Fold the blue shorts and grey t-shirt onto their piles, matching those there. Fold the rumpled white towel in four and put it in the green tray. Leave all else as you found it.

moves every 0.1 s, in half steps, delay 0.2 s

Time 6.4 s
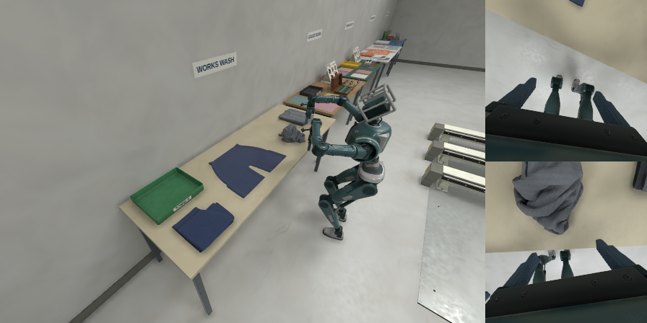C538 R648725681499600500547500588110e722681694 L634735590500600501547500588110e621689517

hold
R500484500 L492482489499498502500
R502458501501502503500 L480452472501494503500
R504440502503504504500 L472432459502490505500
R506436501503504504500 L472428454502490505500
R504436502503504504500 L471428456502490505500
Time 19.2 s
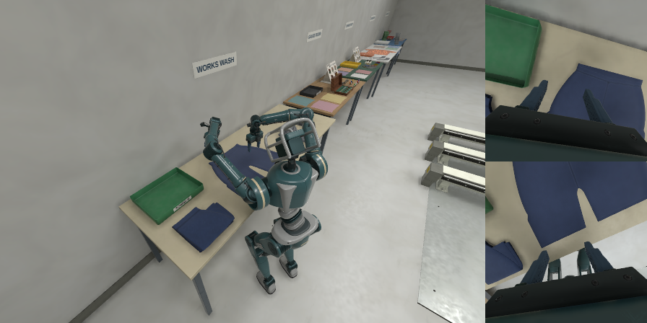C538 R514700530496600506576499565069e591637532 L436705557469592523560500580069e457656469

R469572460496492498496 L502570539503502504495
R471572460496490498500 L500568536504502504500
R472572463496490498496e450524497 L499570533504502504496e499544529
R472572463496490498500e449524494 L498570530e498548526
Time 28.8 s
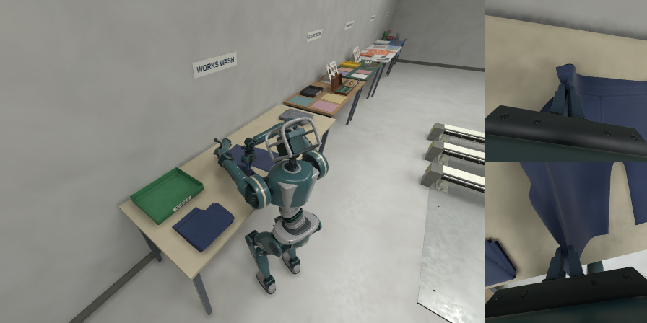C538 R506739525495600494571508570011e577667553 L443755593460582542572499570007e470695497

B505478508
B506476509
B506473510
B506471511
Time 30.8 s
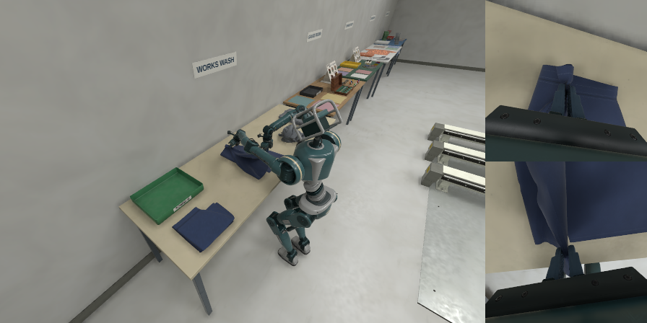C538 R541739567496600493557508582011e605667605 L467755622453582534558499582007e510694531

B507466513
B507468513
B507470512
B506472510
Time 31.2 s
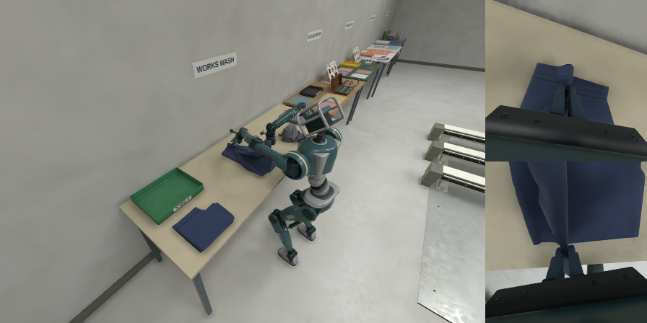C538 R547739576496600493554508584011e610667618 L471755629452581532554500584007e518695540

B506474509
B505477509
B505480508
B504483507
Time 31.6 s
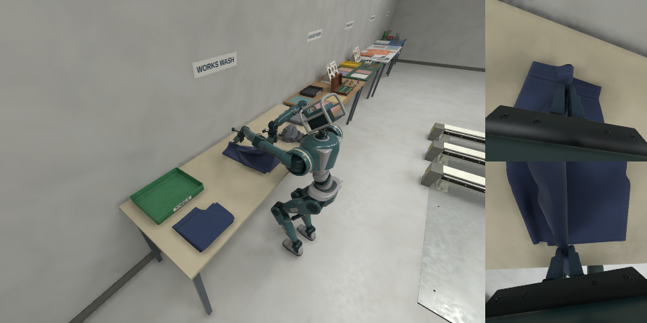C538 R552738584496600493552508585011e614667628 L474754634451581530552500586007e524695547

B503485505
B502488504
B502492503
B501495502
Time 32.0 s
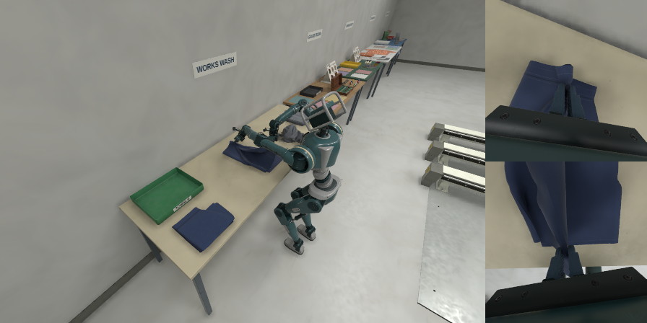C538 R555739589497600492550508586011e616667634 L476755637450582529550500587007e528695552

hold
hold
hold
hold
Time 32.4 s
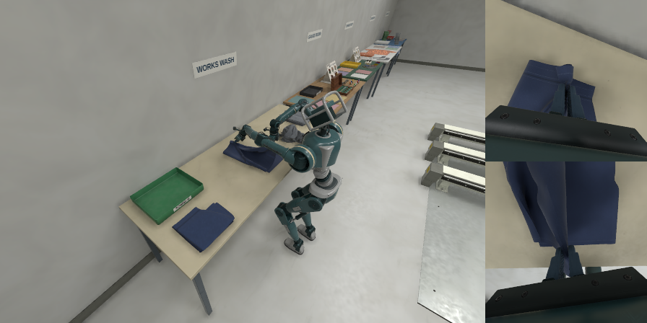C538 R555739590497600492550508586011e617667636 L477755638450581529550500587007e529695553

hold
hold
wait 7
R515510514494502504500 L505504503499502502500
R529522526489506508500 L512508508498502504500
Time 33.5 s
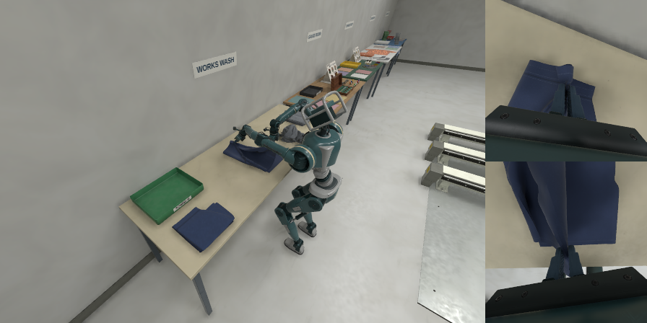C538 R555739590497600492550508586011e617667636 L477755638450581529550500587007e529695553

R536528534486506511500 L514512512497502505500
R533530532487506509500 L513512509496502504500
R530530529485506508500 L512514508496504503500
R529532526485506508500 L512514508498504504500
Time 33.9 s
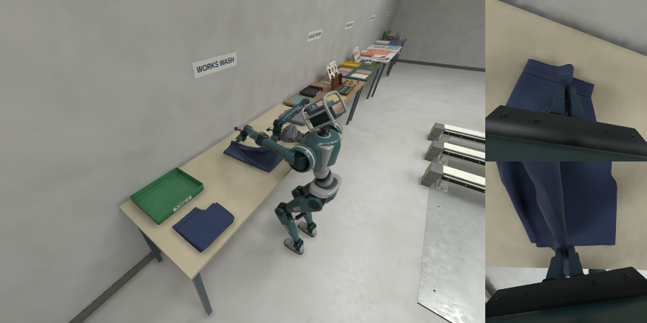C538 R562744596490598484552519583011e627671646 L479757640448581528551503586007e531696555

R529534526487506509500 L510516507497504505500
R527536523487506509500 L512516508
R525536522486506511500e553532529 L510518507496502503500
R522538522486506511500e552534526 L508518506496500504500
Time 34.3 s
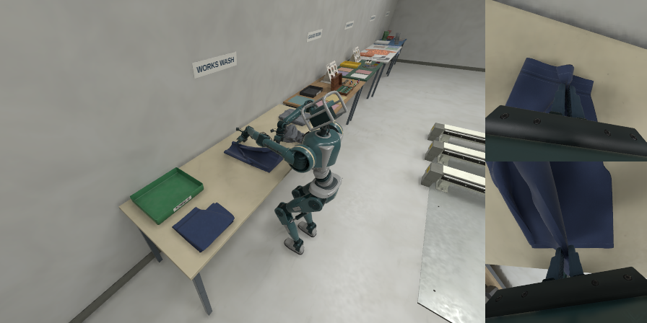C538 R567750601483595475554530579011e635676652 L481760641447580528553506585006e532697556

R521540520486504511500e549538523 L506520505497500505500
R520544519486504511500e548542520 L508522506497500505500
R516544517486504511500e549542518 L506522505497500505500
R517546515485504512500e543546513 L508522506496500504500
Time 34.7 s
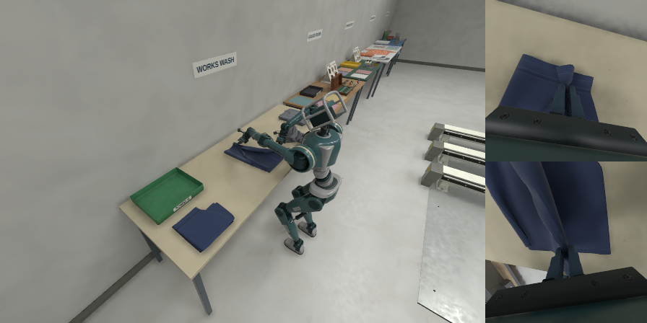C538 R572758605475591466554542573011e646684658 L483764643445579527553509584006e535700559

R516550513483504512500 L504524504
R514548512486504511500 L504524504498500504500
R509530509 L502518501498500504500
R503510504
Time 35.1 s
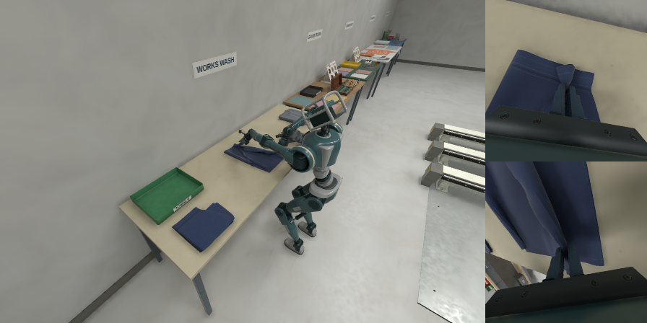C538 R575769608466584457552555566011e656693661 L484769644443578524553513584006e539704562

R500500500500500500500
R500500500
hold
hold
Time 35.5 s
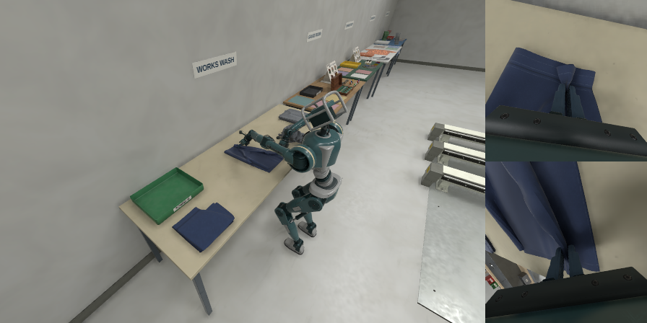C538 R575771609464582456551557564011e658697662 L484770644441577524553514584006e540706563

R502498501505500494508 L501500503503502499503
R504498504512500490510 L504502506506504496512
R505496507514498489506 L505502507506506496500
R505498507513498488507 L507502508506506496511
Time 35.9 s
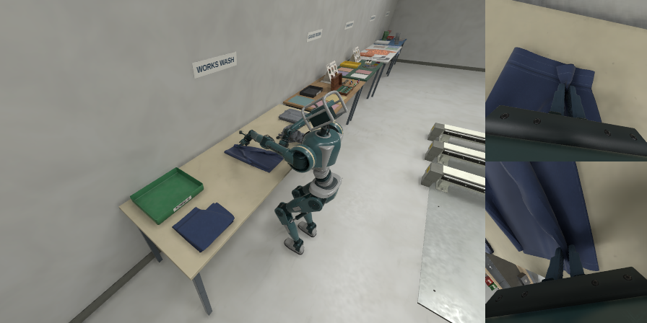C538 R576771610467585459553553566020e657695661 L485770644443578526554512583017e539706562

R504498509513500488500 L507502508506506496500
R506498510515500488510 L507502508506506496508
R507498508515500488500 L509500509506504496500
R507500508515500488500 L508500511505504498500
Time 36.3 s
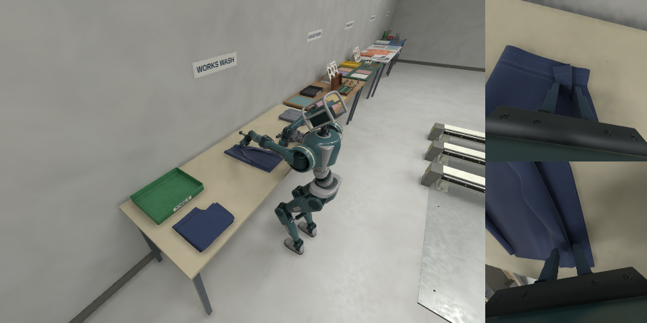C538 R577770611474590466556543571031e654692661 L486771646445578531557507582032e537705561

R508502511514500489500e475478492 L508502511504504497500
R507502513514500489500e478474491 L509502509503504499500
R510502512514500489500 L509500509
R510500512514500489500 L507500508502502501500
